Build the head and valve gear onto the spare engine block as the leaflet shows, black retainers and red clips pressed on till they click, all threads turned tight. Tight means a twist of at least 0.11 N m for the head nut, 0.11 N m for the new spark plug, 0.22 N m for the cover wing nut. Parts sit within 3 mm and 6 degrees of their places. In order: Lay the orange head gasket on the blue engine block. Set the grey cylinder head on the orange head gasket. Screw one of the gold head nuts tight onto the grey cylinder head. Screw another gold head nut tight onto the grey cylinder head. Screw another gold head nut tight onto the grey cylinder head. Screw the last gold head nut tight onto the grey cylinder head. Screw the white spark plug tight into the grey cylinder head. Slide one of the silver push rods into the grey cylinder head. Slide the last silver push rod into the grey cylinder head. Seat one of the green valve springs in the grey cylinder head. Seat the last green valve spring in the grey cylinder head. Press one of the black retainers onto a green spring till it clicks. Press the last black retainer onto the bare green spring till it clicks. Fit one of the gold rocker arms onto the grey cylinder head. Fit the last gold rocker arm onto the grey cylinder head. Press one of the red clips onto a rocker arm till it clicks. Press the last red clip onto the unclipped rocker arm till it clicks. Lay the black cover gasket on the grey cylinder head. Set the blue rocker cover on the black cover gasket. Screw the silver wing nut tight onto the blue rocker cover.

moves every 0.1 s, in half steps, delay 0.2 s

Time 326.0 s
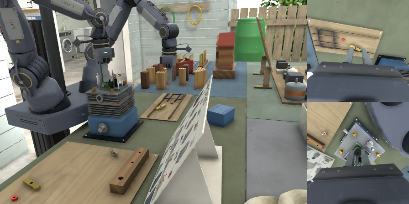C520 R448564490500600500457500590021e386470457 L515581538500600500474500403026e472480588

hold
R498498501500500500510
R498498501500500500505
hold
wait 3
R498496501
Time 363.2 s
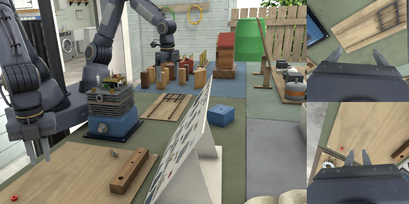C520 R416595397500600500597500523025e385479440 L514579538499600500573500568098e465475576

R458520480500540500500
R458520482500540500500
R461522483500538500500
R462522485498536501500
R473522488498530501500e498514481
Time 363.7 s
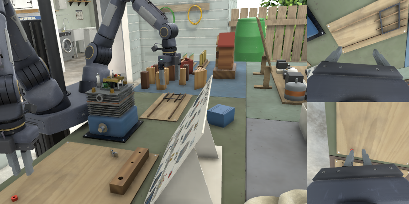C520 R405601391500600500599500488025e386481436 L515581538500600500570500571098e465475576

R481518493500524500500e499512483
R490514498
R497508499499504498500
R500504500
R499502503
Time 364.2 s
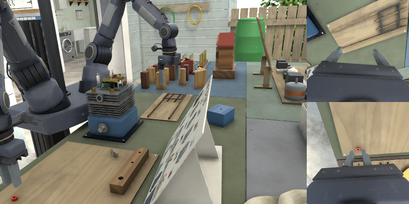C520 R400606389500600501595500467025e386484432 L515581538500600500571500571098e465475576

R499502503
R499500503
hold
hold
R498518501
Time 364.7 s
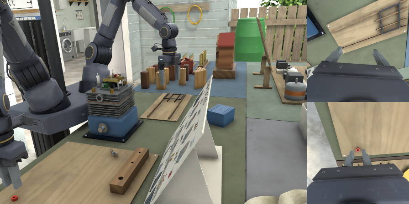C520 R400607389500600500594500467025e386484432 L515581538500600500571500571098e465475576

R498536501
R498544501
R498538501
R499522503
R501510502
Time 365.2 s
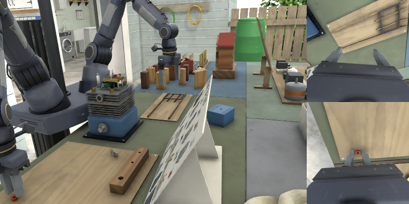C520 R400615389500600500594500467025e388489427 L515581538500600500571500571098e465475576

hold
hold
R498498501500500500475
hold
hold
hold
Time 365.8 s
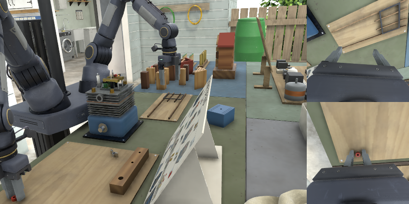C520 R400616389500600500594500467022e389490426 L515581538500600500571500571098e465475576

hold
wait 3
R501478506
R507456515
R520440539
R533436562
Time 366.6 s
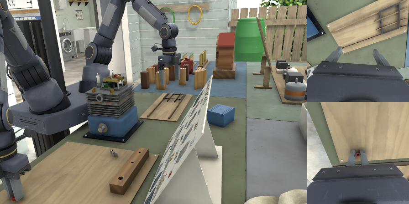C520 R400614389500600500594500467015e388487429 L515581538500600500571500571098e465475576

R542434577
R545436583
R547438586
R546440585
R546442585
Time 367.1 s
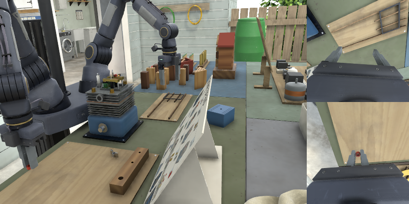C520 R410597407500600500595500467015e383474447 L515581538500600500571500571098e465475576

R547442586
R546442585
R547442586
R549442587
R549444587
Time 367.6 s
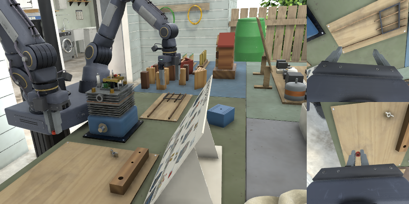C520 R422582428500600500595500467015e371470457 L515581538500600500571500571098e465475576

R549444587
R547444586
R547444588
R547446588
R550446589
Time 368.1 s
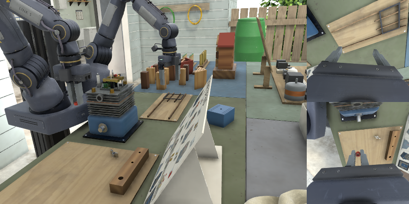C520 R435567451500600500595500467015e367470459 L515581538500600500571500571098e465475576

R549448587
R550448589500500500500
R547452588
R547456588
R545466583
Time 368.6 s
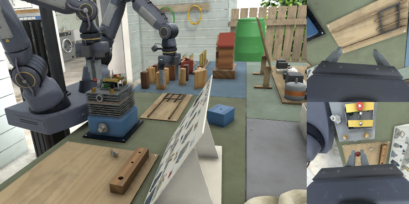C520 R448554474500600499594500467015e376469461 L515581538500600500571500571098e465475576

R531494556
R512522525
R501522506
hold
R497500499
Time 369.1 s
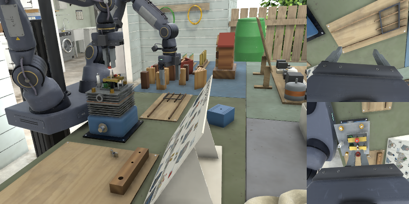C520 R456551489500600500594500467015e386468463 L516581538500600500571500571098e465475576

hold
hold
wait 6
R497510499
R497522499
R497528499
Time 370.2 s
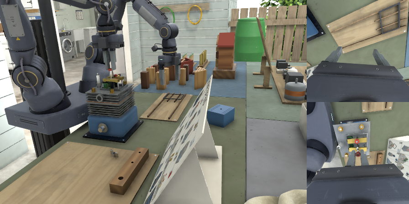C520 R456553489500600500594500467015e386468463 L515581538500600500571500571098e465475576

R498524501
R496520502
R498516501
R497510499
hold
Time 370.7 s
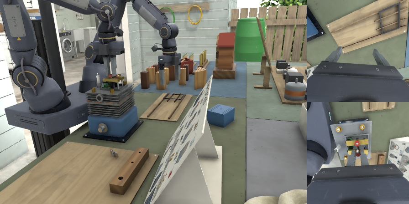C520 R456559489500600500594500467015e388468464 L515581538500600500571500571098e465475576

hold
R498498501
R498498501500500500510
R498498501500500500506
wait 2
R497498499
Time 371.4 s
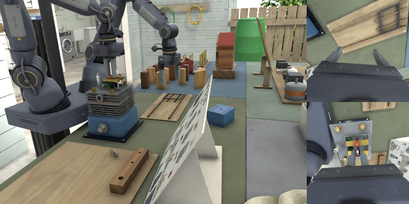C520 R455559488500600500594500467023e388468464 L515581538500600500571500571098e465475576

R496490495
R495484494500500500489
R496488495
hold
R497506499
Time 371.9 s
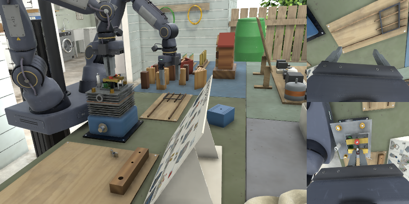C520 R455557488500600500594500467009e387468463 L515581538500600500571500571098e465475576

R497514499
R498520501
R498522501
R498522501
hold
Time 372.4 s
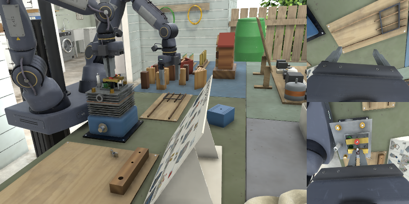C520 R455558487500600500594500467009e388468463 L515581538500600500571500571098e465475576

hold
R499502494500498500500 L503508525500494500500
R502486479500494500500 L506518552500486500500
R507488444500480500500 L511528581500478500500
R512500411500468500504 L511534594500472500500
R512516393500464500500 L512540602500470500500
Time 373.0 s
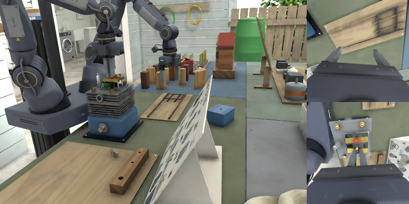C520 R456557484500600500596500471009e386469462 L517584546500600500566500575098e466475579

R512524389500462500500 L511546605500470500500
R514528388500460500500 L512550602500470500500
R512532389500460500504 L510550599502470499500
R515534389499460498500 L509548577502476499500
R513536390499460498503 L504542551500482500500
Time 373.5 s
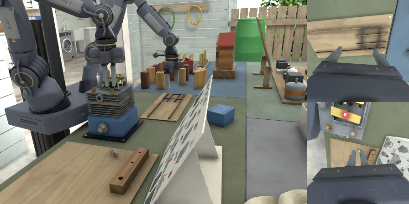C520 R460562457499600501600501504017e390471456 L520596572500600500543501590098e471479585

R513538390497460499500 L502528523500490500500
R513540395498460501500 L499512507
R512542397500460500500 L500504500
R513544399499462498500 L498502501
R510542421499468498500 L498502501
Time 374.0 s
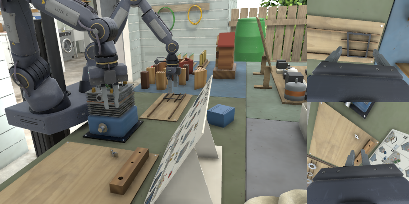C520 R464573428499600500592501539020e400477447 L521604581500600500533500594098e475482586

R506536446499476498500
R503520472
R499506489497496499500
hold
hold
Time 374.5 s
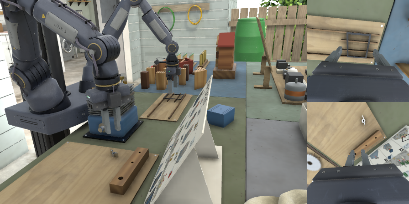C520 R466581413500600500582500557020e404483440 L521605581500600500533500594098e475482586

L498516501
L498536501
L498544501
L498538501
L498524501
